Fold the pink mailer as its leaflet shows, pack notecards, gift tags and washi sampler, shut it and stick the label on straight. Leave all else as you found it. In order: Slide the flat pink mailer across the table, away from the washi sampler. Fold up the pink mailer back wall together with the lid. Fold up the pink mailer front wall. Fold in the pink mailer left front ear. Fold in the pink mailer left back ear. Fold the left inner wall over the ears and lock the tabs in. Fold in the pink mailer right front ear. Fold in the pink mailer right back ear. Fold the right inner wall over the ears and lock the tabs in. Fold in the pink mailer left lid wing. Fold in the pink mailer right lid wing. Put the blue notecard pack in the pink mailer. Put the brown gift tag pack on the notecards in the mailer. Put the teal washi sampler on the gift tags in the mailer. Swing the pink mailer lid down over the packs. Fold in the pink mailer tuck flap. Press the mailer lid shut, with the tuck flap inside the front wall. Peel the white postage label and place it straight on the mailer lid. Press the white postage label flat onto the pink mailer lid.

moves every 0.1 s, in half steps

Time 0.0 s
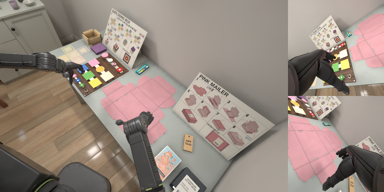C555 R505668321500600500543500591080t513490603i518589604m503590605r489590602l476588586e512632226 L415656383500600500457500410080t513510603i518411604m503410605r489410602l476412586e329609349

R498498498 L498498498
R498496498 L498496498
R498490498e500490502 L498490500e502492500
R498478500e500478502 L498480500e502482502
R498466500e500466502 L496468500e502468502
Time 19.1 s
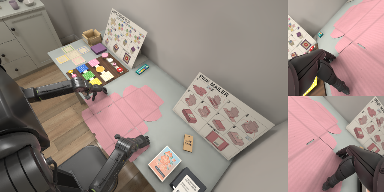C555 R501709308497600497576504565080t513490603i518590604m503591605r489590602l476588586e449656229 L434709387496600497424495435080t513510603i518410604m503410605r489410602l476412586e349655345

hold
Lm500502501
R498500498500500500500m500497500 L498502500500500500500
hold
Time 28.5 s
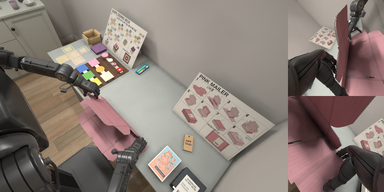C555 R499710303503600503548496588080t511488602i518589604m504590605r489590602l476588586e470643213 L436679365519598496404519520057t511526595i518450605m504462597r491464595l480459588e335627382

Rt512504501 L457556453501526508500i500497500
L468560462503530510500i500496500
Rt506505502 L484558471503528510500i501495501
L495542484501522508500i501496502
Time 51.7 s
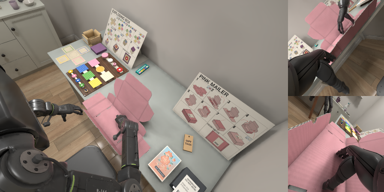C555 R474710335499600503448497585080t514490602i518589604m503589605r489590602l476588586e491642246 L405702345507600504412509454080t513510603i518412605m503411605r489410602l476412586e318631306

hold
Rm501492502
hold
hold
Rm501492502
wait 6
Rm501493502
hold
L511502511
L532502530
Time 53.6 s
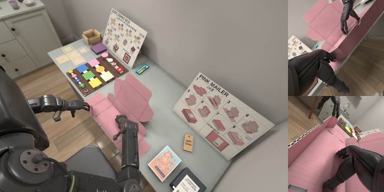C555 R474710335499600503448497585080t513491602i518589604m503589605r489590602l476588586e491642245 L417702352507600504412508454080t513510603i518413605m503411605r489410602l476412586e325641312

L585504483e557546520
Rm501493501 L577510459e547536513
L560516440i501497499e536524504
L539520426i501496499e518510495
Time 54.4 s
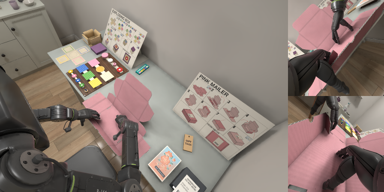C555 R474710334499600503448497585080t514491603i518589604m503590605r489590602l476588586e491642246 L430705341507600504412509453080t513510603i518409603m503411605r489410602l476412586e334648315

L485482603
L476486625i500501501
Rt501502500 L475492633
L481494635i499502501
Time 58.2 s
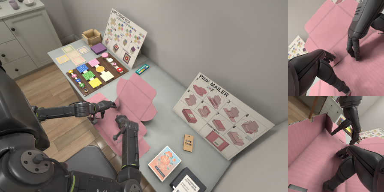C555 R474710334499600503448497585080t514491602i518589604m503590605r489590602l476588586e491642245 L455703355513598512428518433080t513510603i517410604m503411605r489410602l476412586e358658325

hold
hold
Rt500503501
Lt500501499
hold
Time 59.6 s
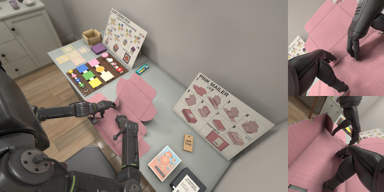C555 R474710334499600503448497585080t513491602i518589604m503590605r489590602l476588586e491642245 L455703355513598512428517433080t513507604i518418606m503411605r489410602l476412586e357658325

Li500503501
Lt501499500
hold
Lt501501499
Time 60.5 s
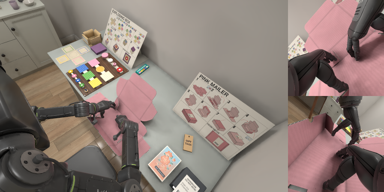C555 R474710334499600503448497585080t513491602i518589604m503590605r489590602l476588586e491642245 L455703355513598512427517433077t514505604i517420606m503411605r489410602l476412586e357658326

L468426496496514504500e460492558
L462410504496526506500t499502500i500498500e453486575
L463420510496538504500t499504500i500495499
L467446514498546502500t499504500i500493499
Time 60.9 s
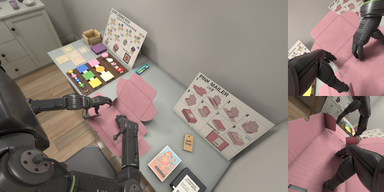C555 R474710334499600503448497585080t513491602i518589604m503590605r489590602l476588586e491642245 L449690355512599508420515442080t513507603i518417605m503411605r489410602l476412586e350656336

R496500494 L469474516500548500500
R492458494498502500500 L473490516500548500500t500502500
R483426487498510500500t500502500 L473496516500548498500
R474412472500524500500t500498501m500499500 L473498514500548496500
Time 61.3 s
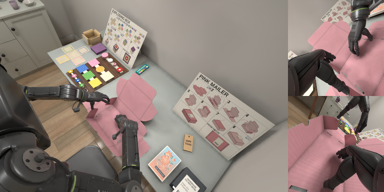C555 R474705334499600502449498586080t513494603i518589604m504584607r489590602l476588586e492641243 L445687357514599505407515467080t513511603i518411604m503411605r489410602l476412586e342650352

R465428460500536500500t499496501m500505499 L467498514500548494500
R463446454502544500500m499506498 L463498518501548492500
R465460456504546502500 L452502523501542486500
R468470460504548502500 L434508528500528476500
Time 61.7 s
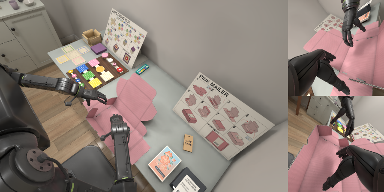C555 R468694327499600503469497595080t512490603i518589604m503589605r489590602l476588586e489641232 L439687360519598502402519494080t513511603i518411604m503411605r489410602l476412586e334639368

R470478464504548500500m500501500 L422514529500516466500
R472486470504548500500 L420518523499506458500
R471492478504548498500 L427524517499502454500
R473496488506548500500 L433528512499500452500
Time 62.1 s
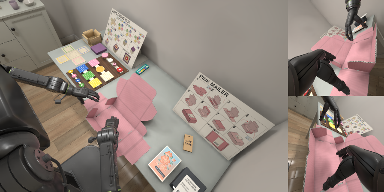C555 R463691322500600505497495600080t512490603i518589604m503590605r489590602l476588586e479644223 L427689364540592500408540500080t513511603i518411604m503410605r489410602l476412586e321627368

R470498498506548498500e415536489 L437534512499500452500
R468498506506548498500 L439538514499500452500
R465498510506548498500 L441544516499498452500
R465500510506548498500 L443552518501496452500
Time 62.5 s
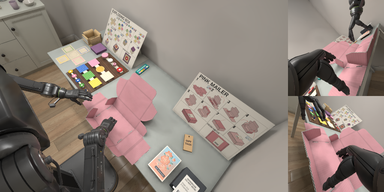C555 R458691322502600508524491597080t512490603i518589604m503590605r490590602l476588586e464650222 L418694367564577499423564500080t513511603i518411604m503410605r489410602l476412586e317628360

R466506506506548496500 L447562517501492452500
R466514504504548496500 L451570517501490454500
R468534500504546496500 L461564512501492460500
R474562500504540496500 L478544505
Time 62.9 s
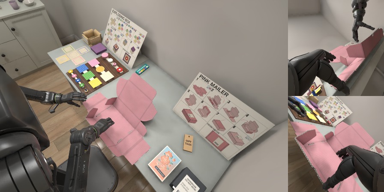C555 R453693323506599510549488586080t512490603i518589604m503590605r490590602l476588586e445654223 L410704370582557503443582498080t513511603i518411604m503410605r489410602l476412586e323638352

R480586501504528496500 L492522499
R488592501502516498500e461504516
R494584500e485504515
R500570498e497504514
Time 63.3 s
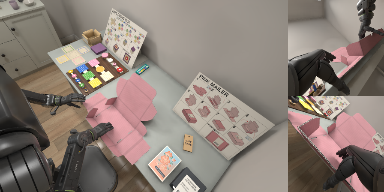C555 R450707324509599511560486579080t512490603i518589604m503590605r489590602l476588586e436655226 L409706370585553504447585497080t513511603i518411604m503410605r489410602l476412586e326641351

R500552498e499504510
R502530498
hold
Rm500497502
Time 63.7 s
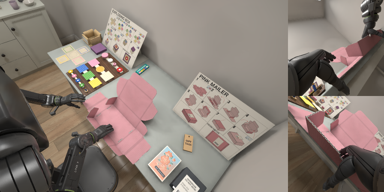C555 R450712324510599513560484579080t512490603i518590604m503593604r489590602l476588586e435655226 L409706370585553504447585498080t513511603i518411604m503410605r489410602l476412586e326641351

hold
Rm500495502
Rm501495503
Ri500498501m501494503
hold
Rm500493503 L506498500
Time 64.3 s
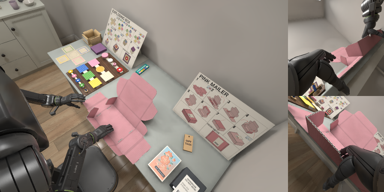C555 R450712324511598514560483578080t512490603i518589604m503592604r489590602l476588586e435655226 L409706370585553504447585498080t513511603i518411604m503410605r489410602l476412586e326641351

hold
Rm500493503
Rm500492503
hold
Rm501492503
Rt500506501i500497501m500492502r500498500l500499501 L506500502
R504512500492498507500t500512501i500492501m500489501r500492500l500494503 L525502512500498496500
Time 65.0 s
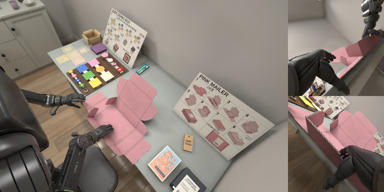C555 R450712324511598514560482578080t512491604i518589604m503592605r490590602l476588586e435655226 L409706370585553504447585498080t513511603i518411604m503410605r489410602l476412586e326641351

R506512502490496507500t500515501i500488501m500486501r500488500l500491504 L547500521501498492500
R508510503489494509500t500513500i500487500m500486501r500488500 L553478523
R508510501489492509500t500502500i500486500m501485501r500488500l500495503 L541452519500500498500
R508510499487492509500t500496500i500486501m501485502r500495500l501492502 L526422508500504504500
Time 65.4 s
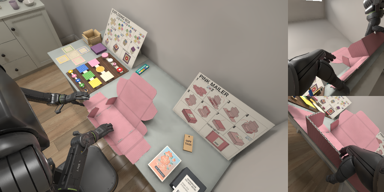C555 R452711325509599512558485580066t513506604i518582604m503586604r490576602l476579590e437655227 L416703373586550504450586497080t513511603i518411604m503410605r489410602l476412586e329643353

R506510498487492509500i500491501m501485502r500495500 L520404495499510508500
R504510498487492509500i500490501m501485502r500497500 L531396482499512510500t498498501
R506512498487492509500 L544396473501514510500t497497501
R506512498487492509500 L559402460501514510500t496496501
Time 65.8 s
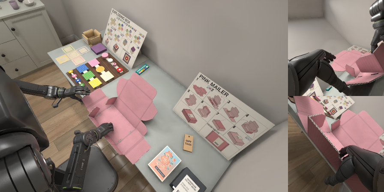C555 R453711326506599509555489583067t513500604i518578605m503582604r490571602l477572591e441656228 L420687371583555499445583500080t515514602i518411604m503410605r489410602l476412586e320633357

R506512498487492509500 L567412450501514508500t496495502
R506514498487492509500t500507501i500494501m501497501r500501500l500502500 L576426441501512508500t495494502
R504514500487492509500t500509501 L580440435501512508500t496494502
R506514500485492509500i500494501m500498501l500501500 L579458429499512508500
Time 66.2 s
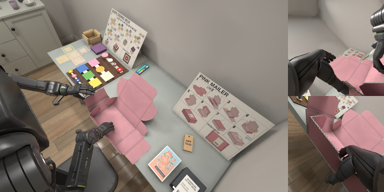C555 R453710326504600505551494586060t513504605i518576605m503579604r490571602l477574591e445656229 L432675362580560494440580505080t511510603i518411604m503410605r489410602l476412586e320631361

R506514500485490509500t500505500l500499500 L575474429500512504500
R506514502485490509500t500503500m501498501r500499500l500498500 L569494430500512502500t501497501
R506516502486492507500t500503499i500494500r500498500 L564508434500512500500
R504516502488494507500t500503499i500494500m501498500r500497500l500498500 L556526439500514500500t502498501
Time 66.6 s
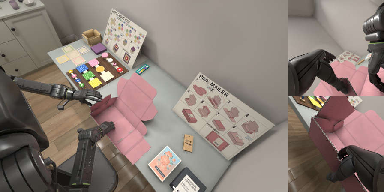C555 R454710327501600501547499588052t513509605i518573605m503576605r490571602l477572591e448657231 L443672350578562489439579509080t510509604i518411604m503410605r489410602l476412586e327637361

Rt500504499i500493500m501497500r500496500l500497500 L547542449500516500500
R502518498t500505499i500492500m501496500r500495500l500496500 L537556460498516500500t503499501
Rt500505500i500491500m501496501l500496500 L526562472498516500500t504499501
Rt500505500m500495501r500496500l500496500 L517548483498512500500t505499501
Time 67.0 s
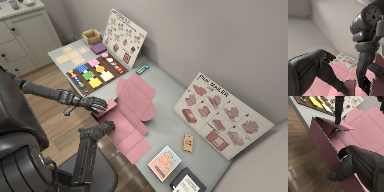C555 R455709327500600500546500589046t513513604i517571605m503573604r490566602l477568591e449657232 L450680342577562482440579514080t510509603i518411604m503410605r489410602l476412586e335643362

Ri500491500 L508528493
Rt500503500m500496501r500497500l500497500 Lt505501500
Rt500503500i500491501m500496501
Rr500498500 Lt504505499
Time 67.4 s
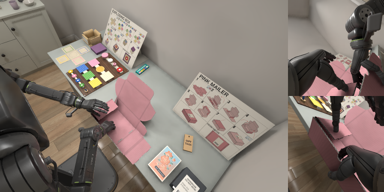C555 R455709328500600500546500589042t513516604i517569605m503572605r490563602l477564591e449657232 L450683342576562480440579516080t512506605i518411604m503410605r489410602l476412586e338644364

Rt500501500i500492500 Lt504506498
Rt500498500i500493500 L497488508500504502500t501496500i500505501m500506500r500505500l500503502
Rt500497500i500494500 L484458525502516506500t501490500i500510501m500511500r500511500l500508504
Rt500496500m500497500 L465438548503528510500t500491500i500513501m500513500r500512500l501509504
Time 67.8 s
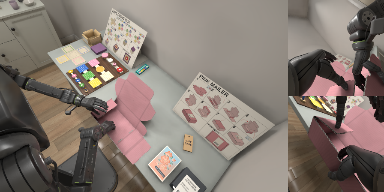C555 R455709328500600500546500589043t513515604i517569605m503572605r490562602l477564591e449657232 L449679343574563477439577519070t513501605i517419606m503418605r490417602l476417589e337641367

Rl500499500 L443444573505536512500t499494500i500511500m500512500r500512500l501509504
L426472589505538512500t499496500i500511500m500512500r500512500l500508502
L416502597505536512500t500492499i500509500m500507500r500511500l500509502
L412526597505536510500t500498498i500504500m500505500r500505500
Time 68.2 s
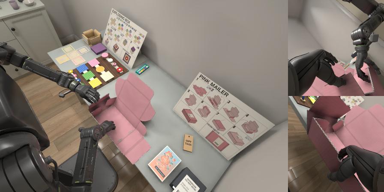C555 R455709328499600500546500589045t513512604i517569605m503571605r490562602l477563591e450657232 L436675357563569465440572534049t513492605i517432606m503430605r490431602l477428592e336623386

L414538597503536508500t500495499i500503500m500504500r500503500l500504500
L428546596502538504500t500499500i500503500m500503500
Rt500499500 L450554597500540502500t501486498i500511498m500506499
L479564573498536500500t500497500i500501500m500501500
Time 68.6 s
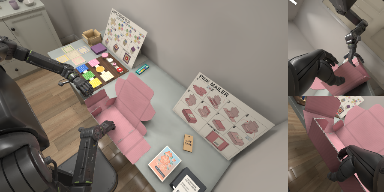C555 R455709328499600500546500589045t513512604i517569605m503571605r490562602l477563591e450657232 L424683373553571453448571547036t513485604i517438605m503435605r490433602l477431592e338618391

L510572529496526498500
L537566480
L556544445500506502500
L564518432504504506500m500499500
